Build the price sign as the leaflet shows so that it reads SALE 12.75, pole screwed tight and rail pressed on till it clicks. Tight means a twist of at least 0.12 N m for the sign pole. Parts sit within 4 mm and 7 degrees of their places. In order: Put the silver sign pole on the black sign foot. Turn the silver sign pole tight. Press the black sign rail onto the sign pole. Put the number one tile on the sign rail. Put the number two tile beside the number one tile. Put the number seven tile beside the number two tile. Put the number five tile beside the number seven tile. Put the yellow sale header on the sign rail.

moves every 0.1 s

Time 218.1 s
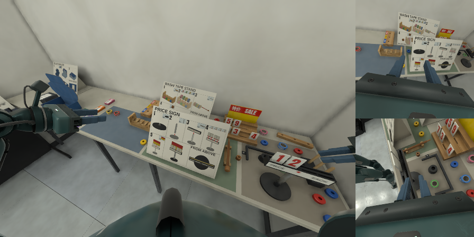C540 R634595313444576532550501586022e629564228 L430562335551548571581501441050e386588244

B540520542
B548525550
B554528556
B556530559
B555530559
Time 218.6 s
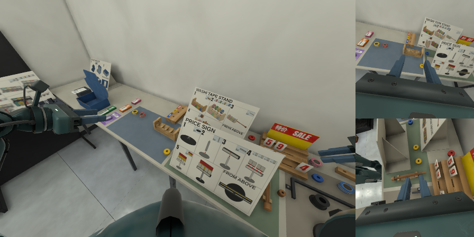C540 R634595312444576532550501586022e630563224 L430563335551548571581500441050e388588243

B551527555
B545524549
B537519540
R500500499501500500500 B527514529
B515507516
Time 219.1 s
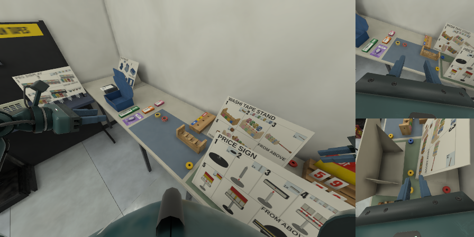C540 R634595312444577532550501587022e629563228 L430563335552548571581500441050e387588243

hold
R502500497
hold
hold
hold
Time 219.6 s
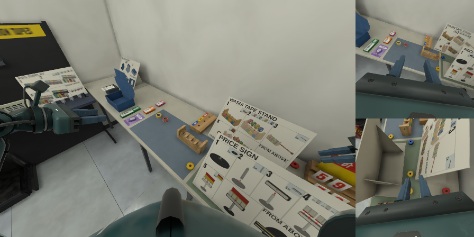C540 R634595312444576532550501586022e628564230 L430563335552548571581500441050e386588243

hold
hold
hold
hold
R511513495500503500500
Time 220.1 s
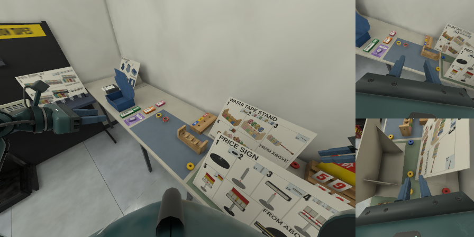C540 R635596312444576532550500586022e628564230 L430563335552548571581500441050e386588243

R522528490500506500500
R529539487499508500500
R532542487499509499500
R532544486500509499500
R530542486500509499500
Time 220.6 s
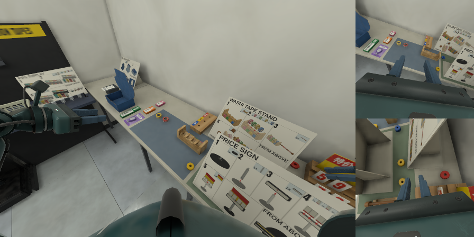C540 R649615306449577539562501579022e626569229 L430563335552548571581500441050e386588243

R525536488500509499500
R519528490500507498500
R510516494
hold
hold
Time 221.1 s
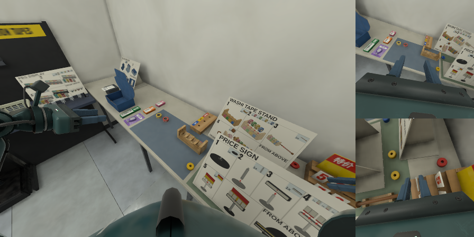C540 R657627302454577544569500572022e625571231 L430563335552548571581500441050e386588244

hold
R501510500500501500500
R501520501
R500524501
R500521500
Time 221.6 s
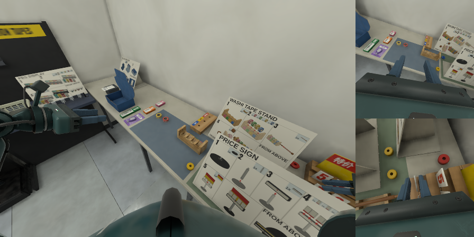C540 R657635302454577544570500572022e624574234 L430563335552548571581500441050e386588243

R500520500
R500518500
R500511500
hold
hold
R500500500499500500478
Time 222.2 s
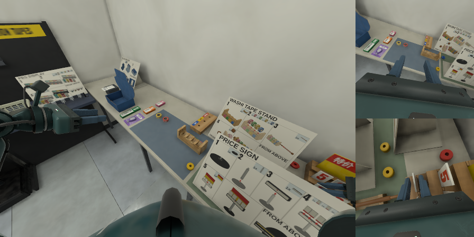C540 R657640302455577544570500572022e622576238 L430563335552548571581500441050e386588244

hold
hold
hold
hold
hold
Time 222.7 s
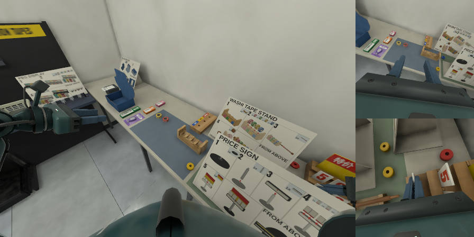C540 R657641302455578544570500572003e622576238 L430563335552548571581500441050e386588244

R500489500
R500477500
R500467500e507487483
R499462500e507485483
R496456503500499501500e507484486
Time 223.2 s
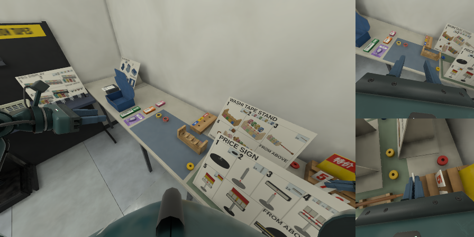C540 R657628302455578544570500572003e625571231 L430563335552548571581500441050e386588243

R490453506500496502500
R481454510499493502500
R473457514498491503500
R469460517498489503500
R467462518500489503500
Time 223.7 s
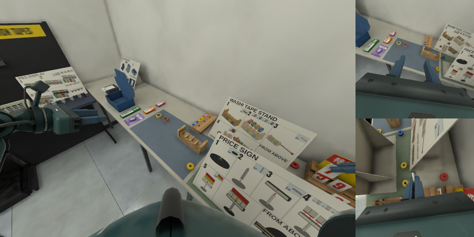C540 R646604308447577535560504580003e628564230 L430563335552548571581500441050e386588243

R467462516501489502500
R468463512501489501500
R473469504501490500500
R479478498501492500500
R488488497501495500500e501497497
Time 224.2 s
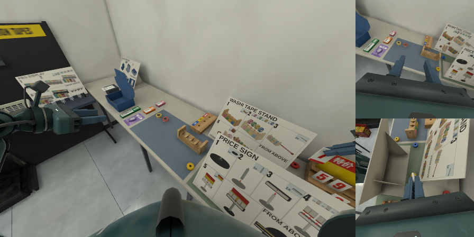C540 R631587312441576526544503590003e630561233 L430563335552548571581500441050e386588243

R496496498
hold
hold
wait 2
R500501500
hold
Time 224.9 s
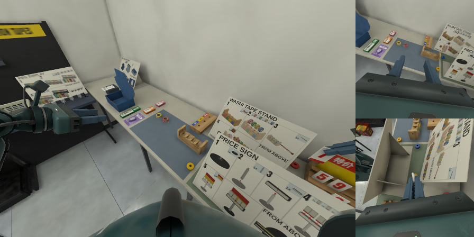C540 R630586312440576525542503591003e630560232 L430563335552548571581500441050e386588244

hold
hold
B497499497
B489495488
B476489475
B464484463
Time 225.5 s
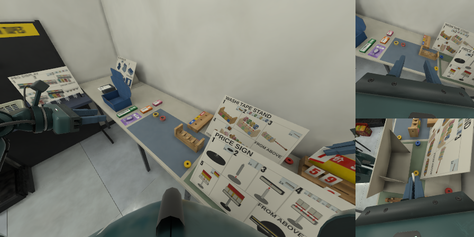C540 R630586312440576525542503591003e631560231 L430563335552548571581500441050e387588243

R502500497501500501500 B454481453
B447478445
B443477440
B442477439
B443477441
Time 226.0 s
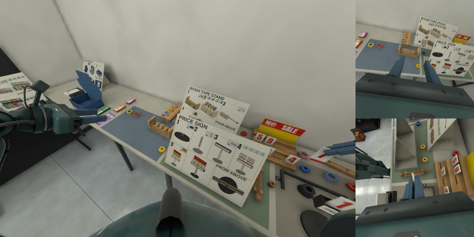C540 R630586312440575526542503591003e629560232 L430563335552548571581500441050e386588244

B448479446
B456482454
B466486464
B477490476
B490495489
